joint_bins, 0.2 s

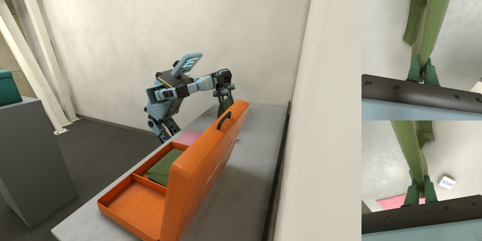R joints 134 21 -89 78 -87 93 -33, 609 -107 216, 18 0 -98, 98 -1 18, 12. L joints 131 20 -83 78 89 -97 -34, 607 100 215, 18 0 -98, -98 1 -18, 10. Torso joints 360. Base. Camera 1060 -1457 678, -50 78 -39, 86 51 -7

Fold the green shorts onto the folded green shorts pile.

138 126 130 123 131 134 125 16 137 126 133 123 130 121 125 14 128 128 128 128
